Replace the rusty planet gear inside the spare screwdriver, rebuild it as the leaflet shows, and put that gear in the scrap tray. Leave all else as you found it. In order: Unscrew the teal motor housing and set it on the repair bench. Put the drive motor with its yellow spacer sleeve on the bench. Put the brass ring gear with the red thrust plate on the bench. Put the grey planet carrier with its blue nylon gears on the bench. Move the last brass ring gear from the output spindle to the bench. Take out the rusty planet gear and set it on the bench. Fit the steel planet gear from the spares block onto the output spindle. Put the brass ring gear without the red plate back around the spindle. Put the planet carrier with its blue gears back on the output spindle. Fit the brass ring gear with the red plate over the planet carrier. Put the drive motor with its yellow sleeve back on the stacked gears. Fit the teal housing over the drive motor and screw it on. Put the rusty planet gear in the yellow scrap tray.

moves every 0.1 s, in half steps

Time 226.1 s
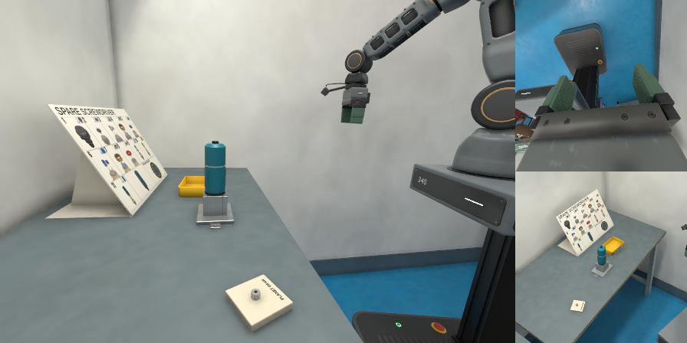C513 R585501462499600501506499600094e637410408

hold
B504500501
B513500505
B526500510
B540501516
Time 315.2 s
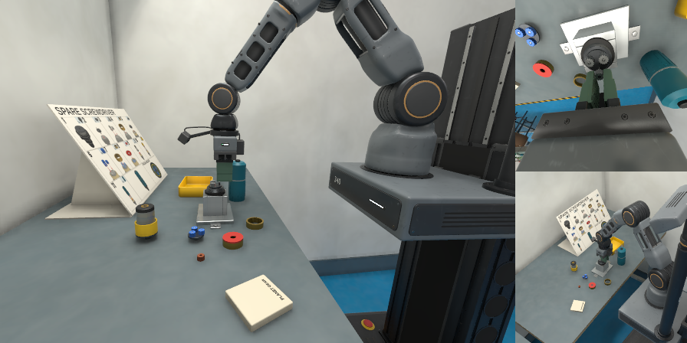C513 R481540395500600500484500599011e537427393

R500506500
R500506500
R500506500
R500508500
R500510500
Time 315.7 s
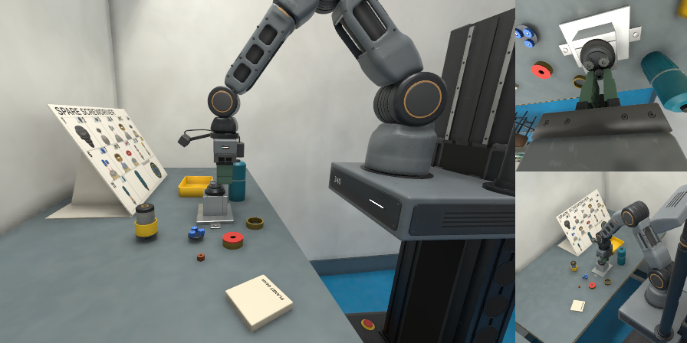C513 R481542395500600500484500599011e536428393

R500508500
R500504500
R500504500
R500504500
R500500500
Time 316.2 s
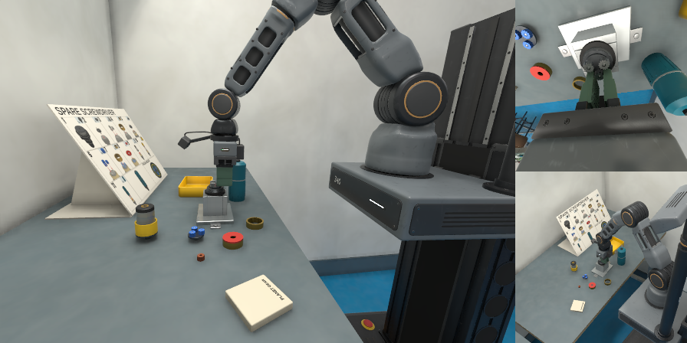C513 R481543395499600500484500599011e535428393

hold
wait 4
R500500500500500500511
hold
hold
hold
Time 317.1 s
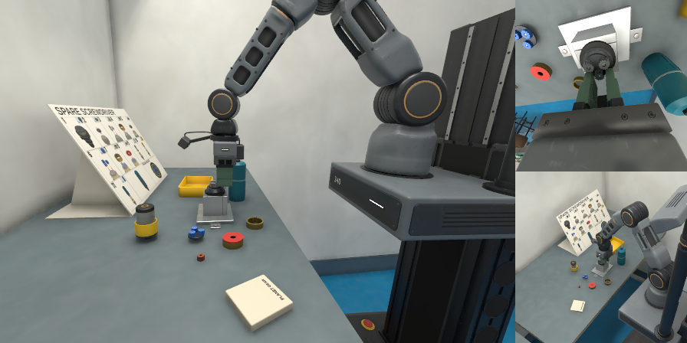C513 R481543395500600500484500599022e535428393

hold
hold
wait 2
R500484500
R501470498500502500538
R512466492500504500500
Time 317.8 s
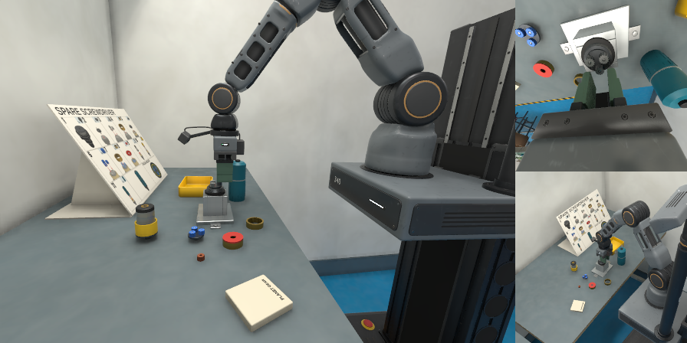C513 R481539395499600500485500599022e537427393

R524476483498504499500
R540500470498506499500
R553526461500510500500
R559548456501510498500
R561560457500510500500
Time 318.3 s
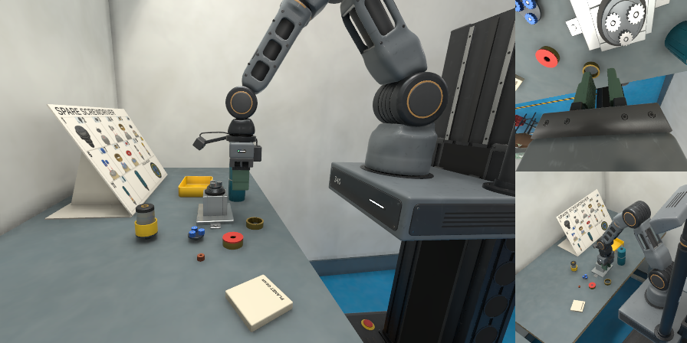C513 R494544386500600500492500600022e541424389

R552564462500510500500
R540558470500510500500
R526546480
R516534490500504500500
R508520496
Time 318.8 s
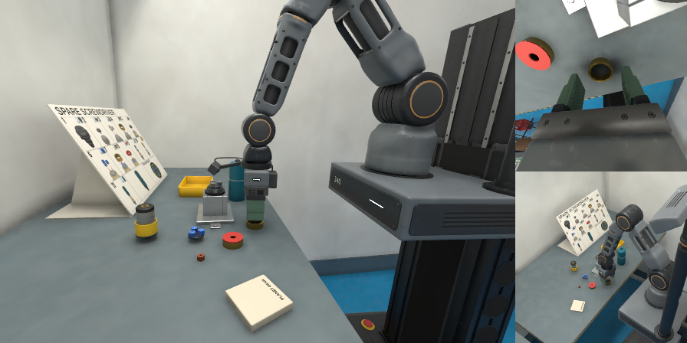C513 R502557380500600500499500600060e535429385

R504512498
hold
hold
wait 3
R497508500
R497516500
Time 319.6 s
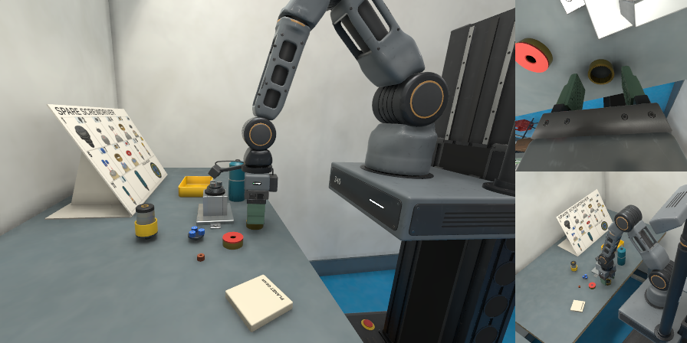C513 R502558380500600500499500600060e534430384

R497522500
R500522500
R500518500
R500510500
R500504500
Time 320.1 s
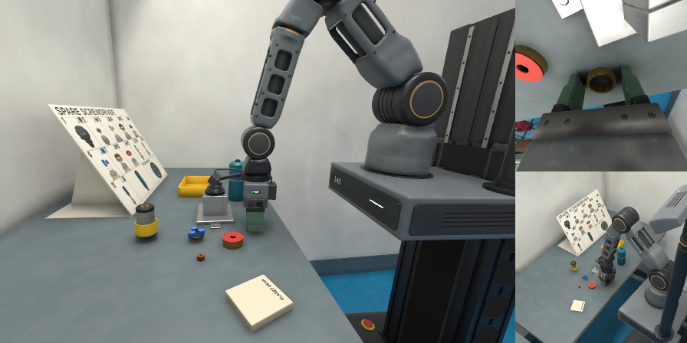C513 R502563380500600500498500600060e530433384

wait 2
R500500500500500500460
R500500500500500500460
R500500500500500500460
hold
R500500500500500500460
R500500500500500500460
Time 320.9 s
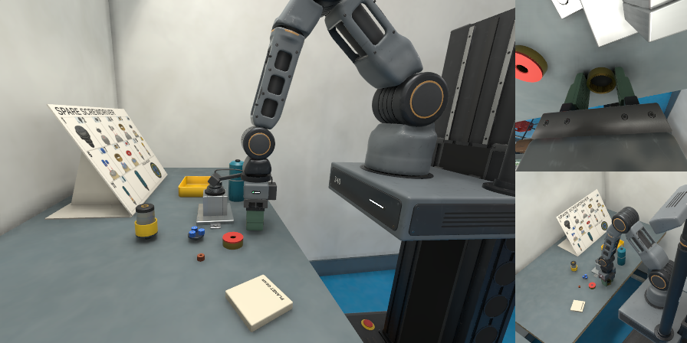C513 R502563380500600500498500600043e530434384

R500500500500500500490
R500500500500500500490
R500500500500500500490
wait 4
R500492500
R499480502
R495456503
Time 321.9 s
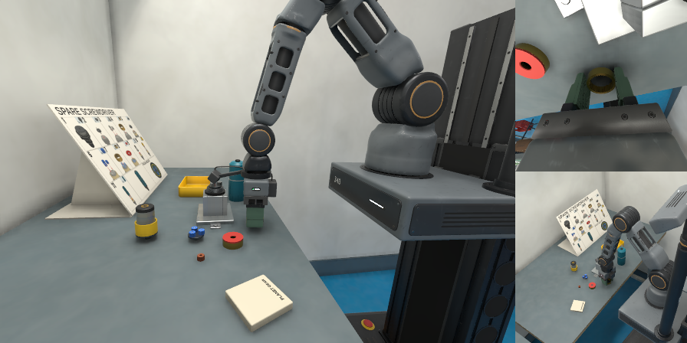C513 R502560380500600500498500600041e531432384

R489436507
R475420515
R457416524
R438422532
R427438539
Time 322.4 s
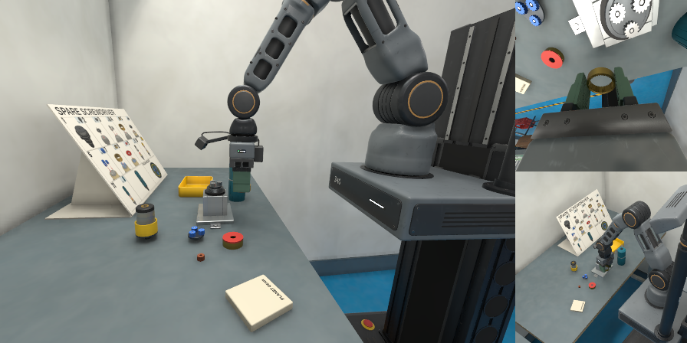C513 R491540386500600500498500600041e542423388

R419458542
R422478542
R439500533500500500500
R461512522
R482516509
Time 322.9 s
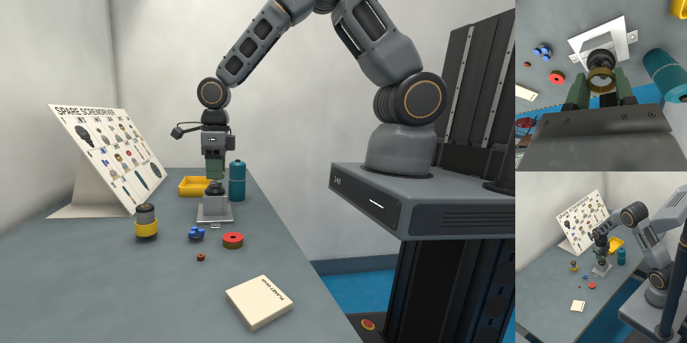C513 R476538394501600500498500600041e536428392

R493510502
R499506502
hold
hold
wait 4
R498502499
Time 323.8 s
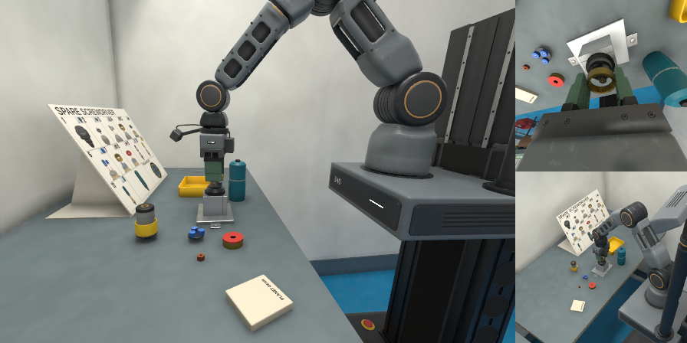C513 R475539394500600500498500600041e535429393

R498504499
R498506499
R500506500
R501506498
R501506498
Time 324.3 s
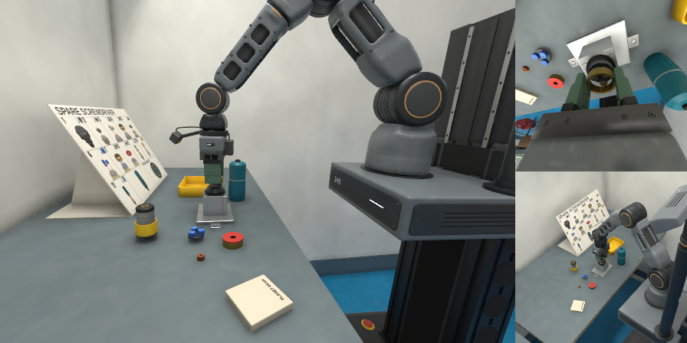C513 R475541394500600500498500600041e534430392

R500508500
R499510502
R500510500
R500510500
R500510500
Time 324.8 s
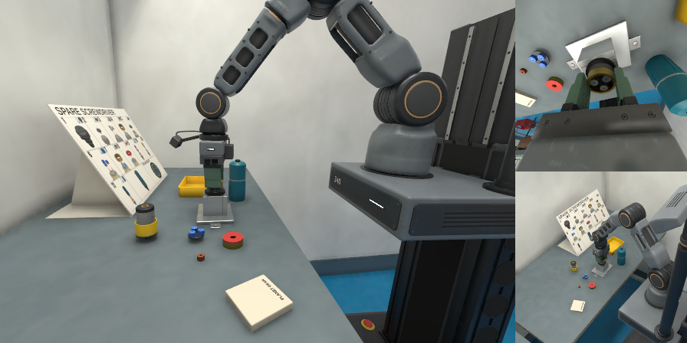C513 R475543394500600500498500600041e532431392

R500508500
hold
R500500500
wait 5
R502500501500500500511
hold
hold
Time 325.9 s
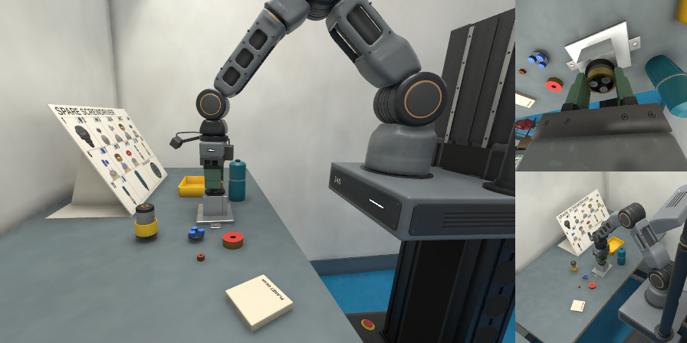C513 R475544394500600500498500600041e532431393

hold
hold
hold
hold
hold
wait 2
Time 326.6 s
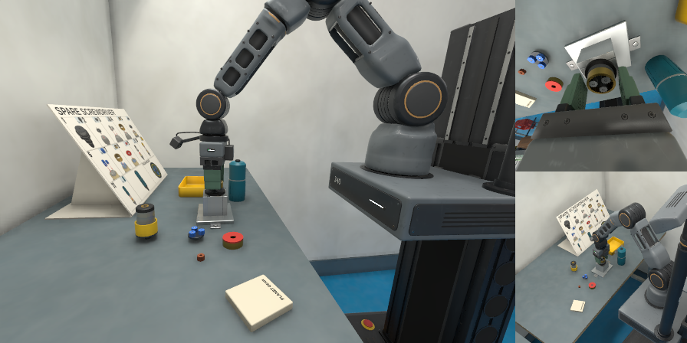C513 R475544394500600500498500600052e532431393

R500482500
R500466497
R498460480
R494472457
R489492431
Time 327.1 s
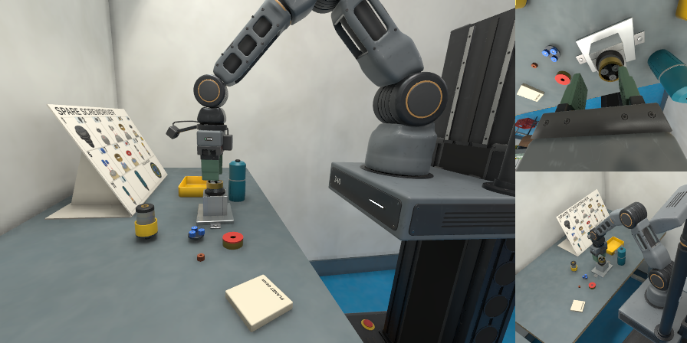C513 R474537388500600500499500600052e535428391

R488514413
R488534407
R487546409
R488558423
R491562438
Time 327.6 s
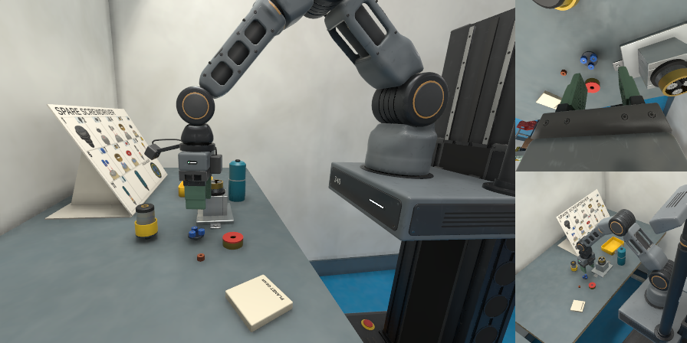C513 R471548366501600500499500600052e529435379

R496554461
R498542480
R501526493
R498514499
hold
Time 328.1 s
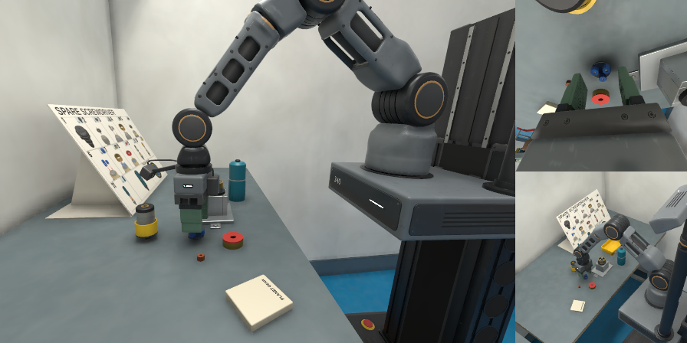C513 R471556362500600500498500600052e525442375

hold
R500500500
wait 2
R500510500500500500496
R500518500
R498526499
R498526499
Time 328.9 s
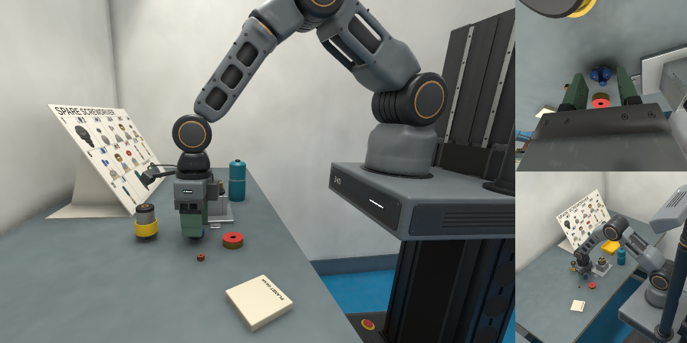C513 R471559362500600500499500600048e524444375

R500520500500500500496
R500510500
hold
hold
R500500500500500500496
